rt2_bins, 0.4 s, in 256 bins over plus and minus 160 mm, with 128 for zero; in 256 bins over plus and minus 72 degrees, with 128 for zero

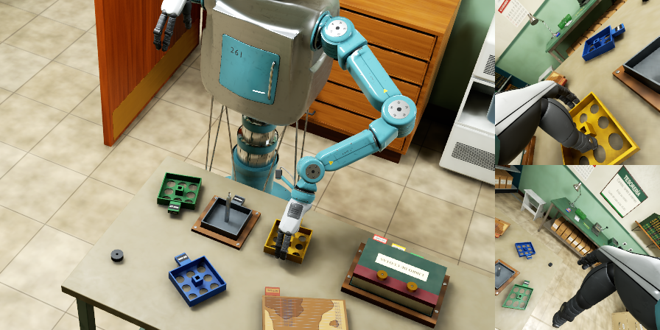R 470 -51 517, 0 0 -100, 100 0 0, 96, tips 15 -12 123, 21 106 124, 4 106 125. L 525 355 31, 0 0 -100, -98 -18 0, 75, tips 15 -2 125, 21 -93 126, 4 -92 125. Base. Camera 1768 782 1530, -66 -30 -68, -49 87 9

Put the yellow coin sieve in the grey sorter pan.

0 128 128 128 128 128 128 0 128 128 128 128 128 128 128 128 128 128 128 127 128 128 128 90 128 131 128 128 134 128 128 134 128 128 128 128
